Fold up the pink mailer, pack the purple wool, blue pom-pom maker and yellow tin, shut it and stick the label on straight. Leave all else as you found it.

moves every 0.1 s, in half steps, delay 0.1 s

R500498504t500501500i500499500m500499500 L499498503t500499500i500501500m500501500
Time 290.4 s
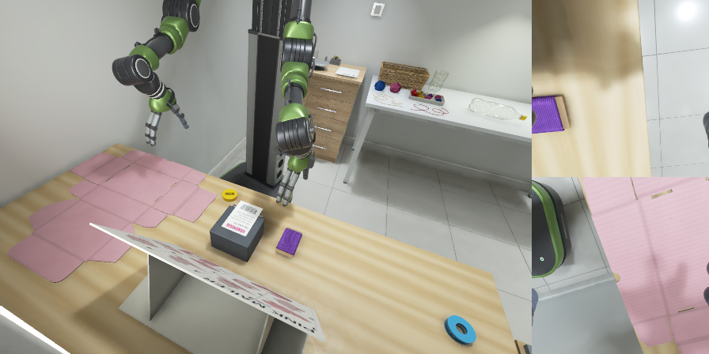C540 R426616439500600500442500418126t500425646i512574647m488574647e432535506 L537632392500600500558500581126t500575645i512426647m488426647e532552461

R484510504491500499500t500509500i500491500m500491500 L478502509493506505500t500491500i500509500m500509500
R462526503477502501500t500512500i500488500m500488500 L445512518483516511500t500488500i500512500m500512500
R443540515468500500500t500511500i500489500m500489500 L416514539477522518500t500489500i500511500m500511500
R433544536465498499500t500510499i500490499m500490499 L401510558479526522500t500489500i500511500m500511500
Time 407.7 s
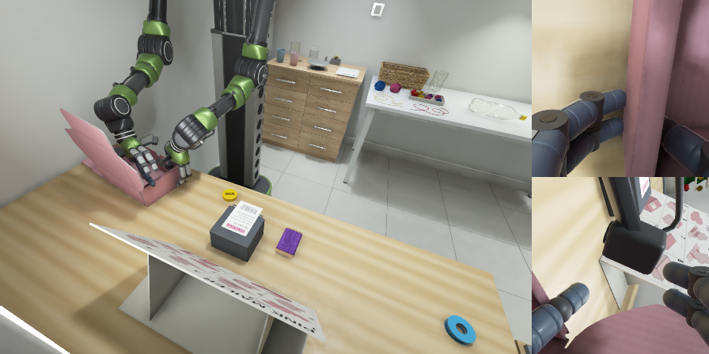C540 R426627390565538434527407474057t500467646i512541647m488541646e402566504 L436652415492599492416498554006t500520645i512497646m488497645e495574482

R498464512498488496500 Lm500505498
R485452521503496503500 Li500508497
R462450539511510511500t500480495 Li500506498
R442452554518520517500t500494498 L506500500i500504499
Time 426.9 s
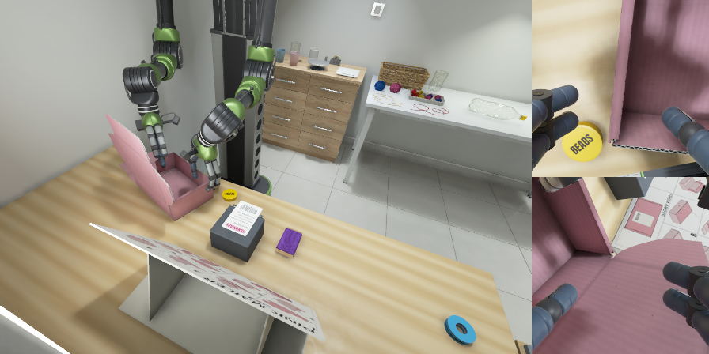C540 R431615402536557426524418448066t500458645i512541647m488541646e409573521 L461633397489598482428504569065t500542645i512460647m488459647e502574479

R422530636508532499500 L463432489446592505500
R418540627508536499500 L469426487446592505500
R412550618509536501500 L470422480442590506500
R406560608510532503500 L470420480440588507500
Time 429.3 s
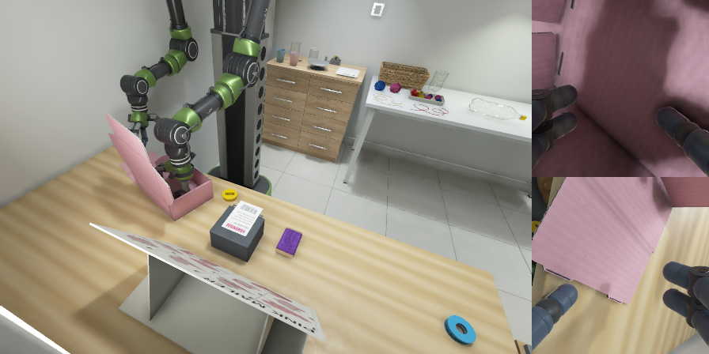C540 R385645456504568427504427432066t500458645i512541647m488541646e413576564 L431649405449584520577555468059t500536644i512459647m488459647e488568470

Lt500511502
Lt500514502
Lt500516503
Lt500517503
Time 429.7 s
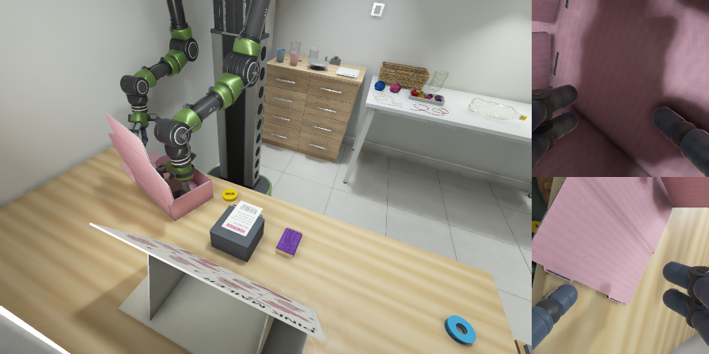C540 R385645456504568427504427432066t500458645i512541647m488541646e413576563 L431649404450584520578554468057t500533644i512459647m488459647e487568469

Lt500519502
R498500496 Lt500520502
Lt500521502
Lt500522501
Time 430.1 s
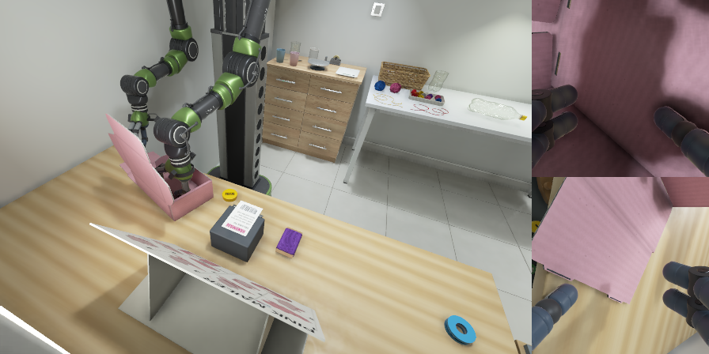C540 R385645456504568427504427432066t500458645i512541647m488541646e413576563 L431649405450584520578554468059t500535645i512459647m488459647e487568469

Lt500523501
Lt500524501
Lt500525500
Lt500526500
R498504496 Lt500527499
R498514494 Lt500527499
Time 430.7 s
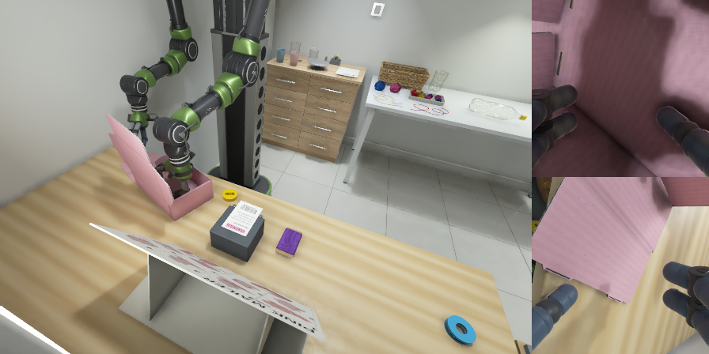C540 R384645456504568427504427432066t500458645i512541647m488541646e412576563 L430649405450584520578554468061t500537645i512459647m488459647e487568469

R498520490500498500500 Lt500528499
R504518488 Lt500529499
R509512485
R514506486 Lt500529498
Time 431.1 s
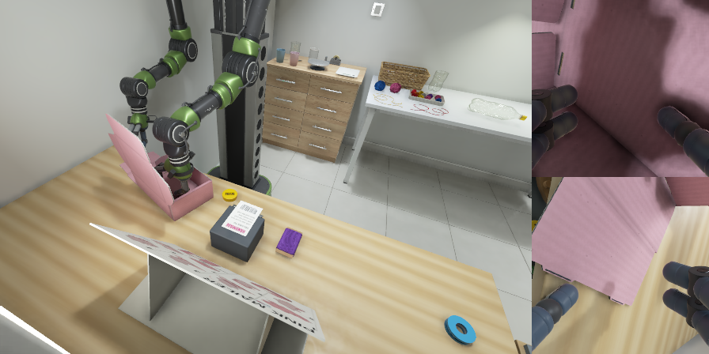C540 R384647455504568427504427432065t500459645i512541647m488541646e412576562 L430648405450584520578554468062t500538645i512459647m488459647e487568469

R515504485 Lt500529498
Rt500497501 Lt500530498
R513502488
R511496489 Lt500529497
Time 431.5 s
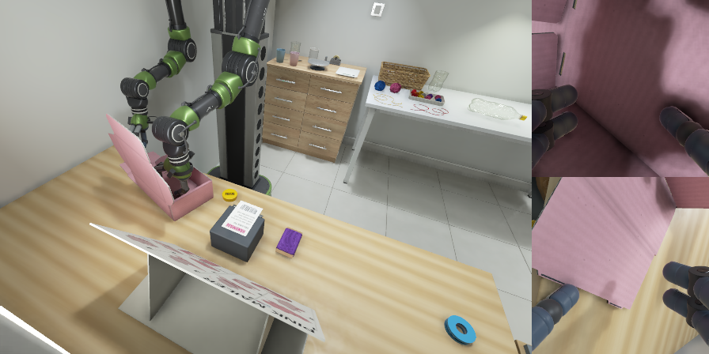C540 R385647454503569427505427432065t500459645i512541647m488541646e411577561 L430648405450585520578553468064t500540645i512459647m488459647e487568469

R513486488
R513476488 Lt500529497
R513466488
R515458485t500504500
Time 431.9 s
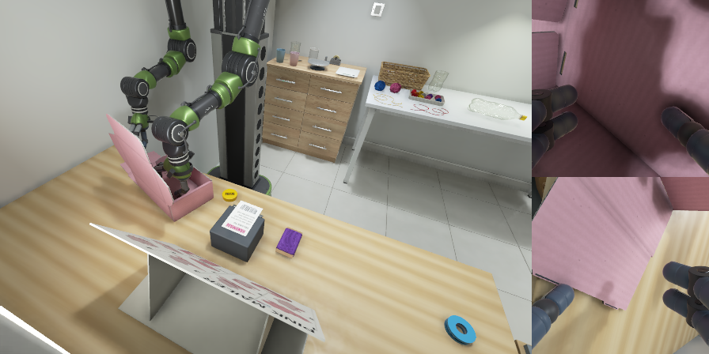C540 R386645453504569428505427431070t500454646i512541647m488541646e411577561 L430648405450585519578553468065t500541645i512459647m488459647e487568469

R520452481t500505500
R529450475t500507500
R534452467503500497500t500507500
R539460458512502497500t500508500
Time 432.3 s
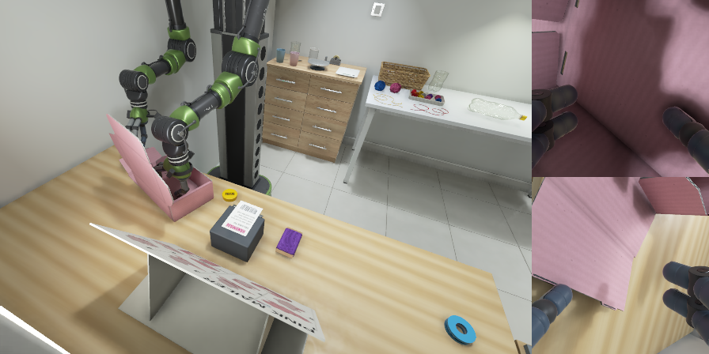C540 R387638452503569428505428431070t500454646i512541647m488541646e411577562 L430648405450585519578553468066t500542645i512459647m488459647e487568469

R531470459518502497500t500508500
R508486482t500507500 Lt500526498
R479500511507500497500
R457508537499500498500
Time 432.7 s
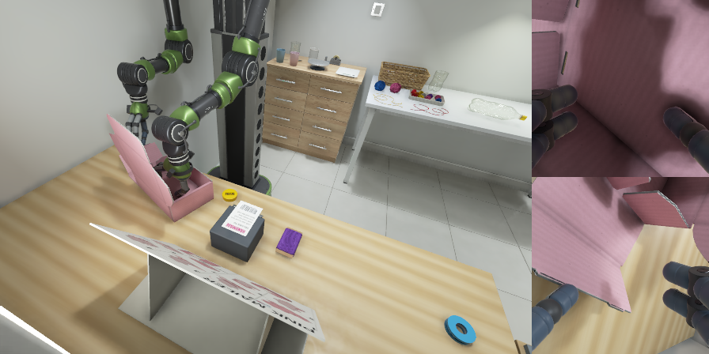C540 R392632448503575434505433426065t500459645i512541647m488541646e409577555 L430648404450585519578553467066t500542645i512459647m488459647e487568469

R450520546
R459552538t500500501 Lt500527498
R476580521t500497500
R493586503t500496500 Lt500526498
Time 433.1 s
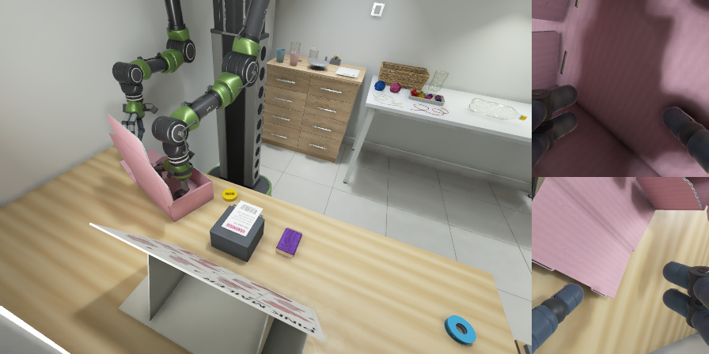C540 R385635454504574433504433426062t500462646i512541647m488541646e411577559 L430648404450585519578553468066t500542645i512459647m488459647e487568469

R503570492
R505540491
R504520494
hold
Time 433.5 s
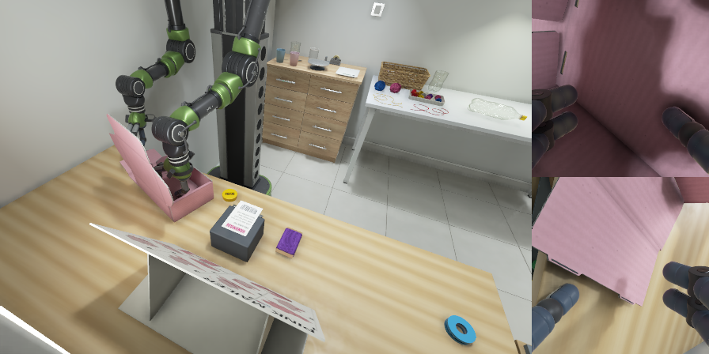C540 R384647454504574433504433426065t500459646i512541647m488541646e410577558 L430648404450585519578553468065t500542645i512459647m488459647e487568469

hold
L503528507
Rt500499500 Lt500525499
hold
hold
R502504495
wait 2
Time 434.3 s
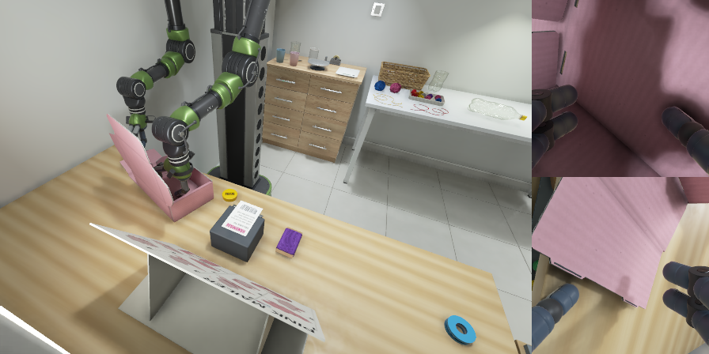C540 R384647454504574433504433426065t500459646i512541647m488541646e410577558 L430648404450585519578553468065t500541645i512459647m488459647e487568469

Rt500498500
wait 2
R524502473496500500500
R543494452493498499500t500497500
R552468446491490499500
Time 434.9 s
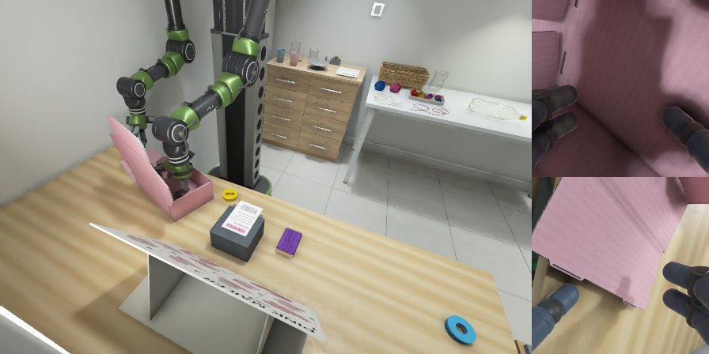C540 R385647454504574433504433426065t500459645i512541647m488541646e410577557 L430648404450585519578553467065t500541645i512459647m488459647e487568469

R545438458493480499500
R543410463497472499500
R550400458500468500500
R562402446502468499500t500501500
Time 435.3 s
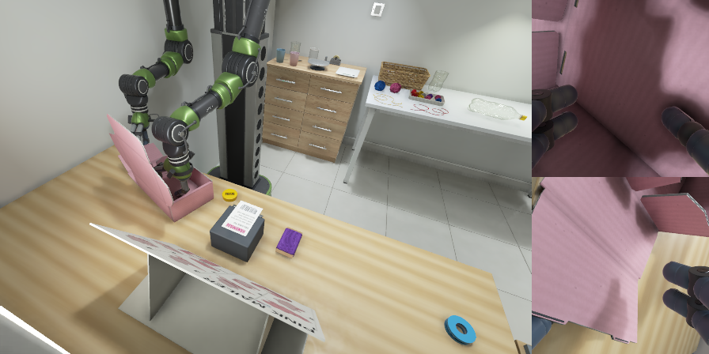C540 R392640447509572431510430429068t500456645i512541647m488541646e409577555 L430648404450585519578553468065t500541645i512459647m488459647e487568469

R572412438504468500500
R580426431504468500500t500503500
R586440426504470500500
R588456425502478499500t500503500 Lt500526498
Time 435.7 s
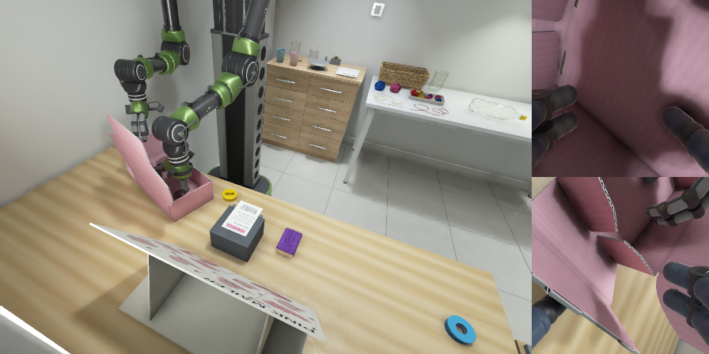C540 R403625438521573435523431431068t500455645i512541647m488541646e407578547 L430648404451585519578553468065t500541645i512459647m488459647e487568469

R584470426t500503501
R580486431
R568496444t500501500i500496500m500496500
R530500494497498497500t500499500i500495500m500495500
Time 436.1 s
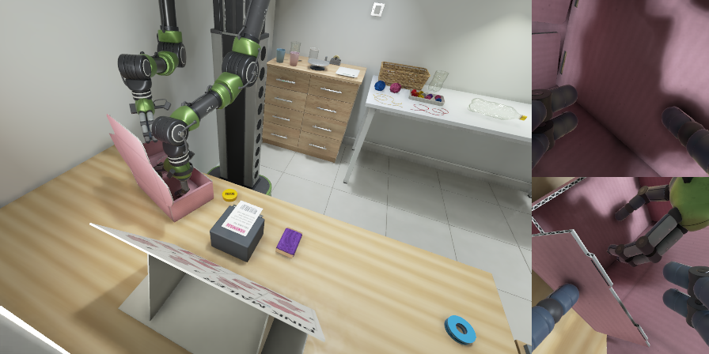C540 R416619427527573438529432433065t500459646i512541647m488541646e407577535 L430648404450585519578553468065t500541645i512459647m488459647e487568469

R488496550494498496500m500495500
R456492598492498497500t500501500i500499500m500499500
R439490616492498497500t500506499i500497499m500497500
R433500605492496497500t500510499i500494499m500495500
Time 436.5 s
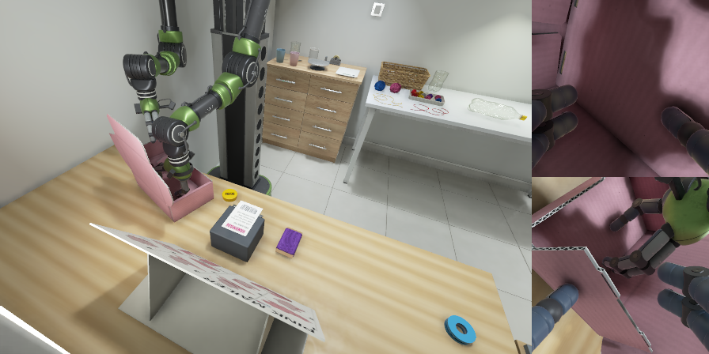C540 R418618430528572436529430434061t500458646i512537647m488536646e407577540 L430648404450585519578553468065t500541645i512459647m488459647e487568469

R430510587495494498500t500506499i500497499m500497499
R429520570497494497500t500507499i500495499m500495499
R425526565497494499500t500500501i500501501m500501501
R412548571497492499500t500499501m500501501
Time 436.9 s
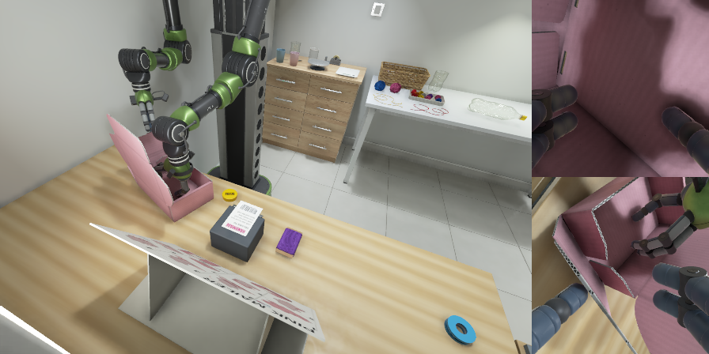C540 R407619446531569434530427438049t500466645i512532646m488532646e408577556 L430648404450585519578553468065t500541645i512459647m488459647e487568469

R401570580496490500500i500502501
R416592569494490496500
R440598548492490497500
R469576524495492498500
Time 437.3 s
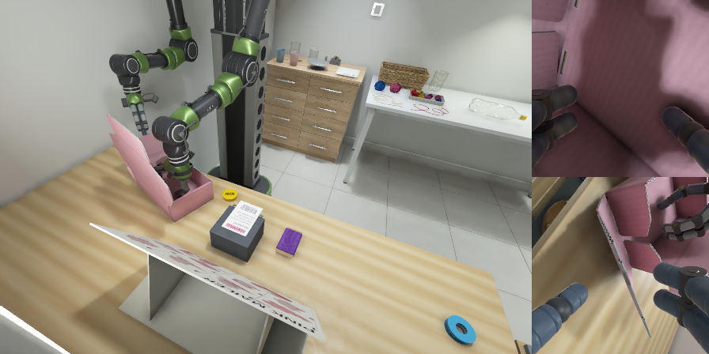C540 R393628458536567434531425441051t500466646i512534647m488533647e413576563 L430648404450585519578553468065t500541645i512459647m488459647e487568469

R486546508
hold
hold
hold
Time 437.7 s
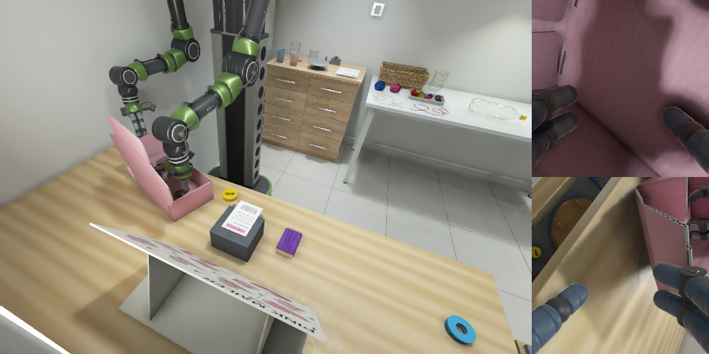C540 R389637461539564434533423445051t500466646i512534647m488533647e415576562 L430648404450585519578553468065t500541645i512459647m488459647e487568469

hold
R528516478497502497500
R552528459494502496500
R565520447489500494500
R562496444485494491500
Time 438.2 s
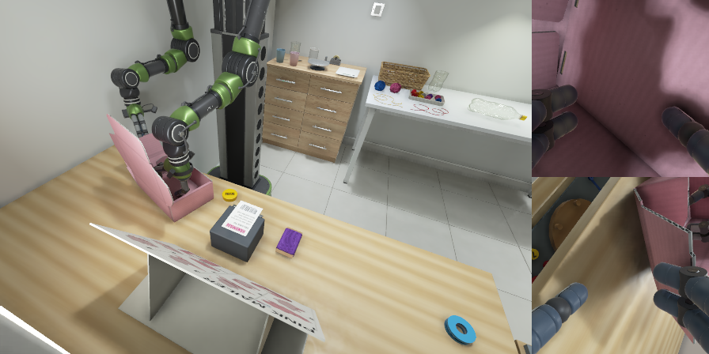C540 R392639459539563433532423445051t500466646i512534647m488533647e414576562 L430648404450585519578553468065t500541645i512459647m488459647e487568469

R554474448485490489500
R550466447485488489500
R550472447487486490500
R551478445488484492500
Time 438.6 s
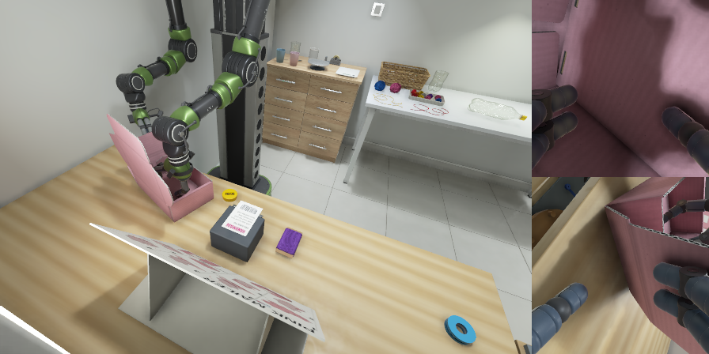C540 R401637451544556430530417453051t500466646i512533647m488533647e412577561 L430648404450585519578553468065t500541645i512459647m488459647e487568469

R553486444491482493500
R551490445492482497500t500499500i500502500m500501500
R546496449497482503500
R541502453503484512500
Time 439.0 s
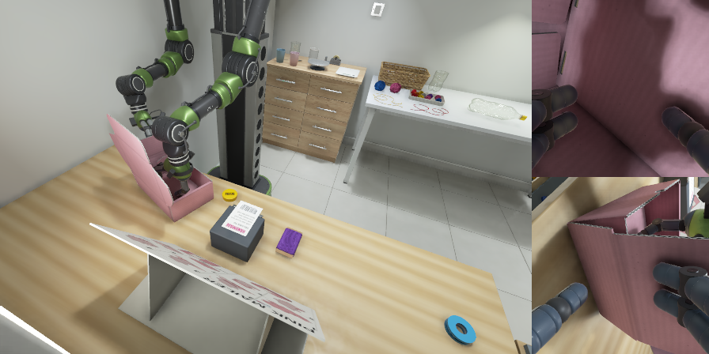C540 R410634442553550431530413460051t500465646i512533647m488533647e409577555 L430648404450585519578553468065t500541645i512459647m488459647e487568469

R536508457505486517500t500499500i500502500m500501500
R535510460507488523500t500501500i500501500m500499500
R528510467511490526500t500501500
R522506474514492529500i500499500m500499500 Lt500525499
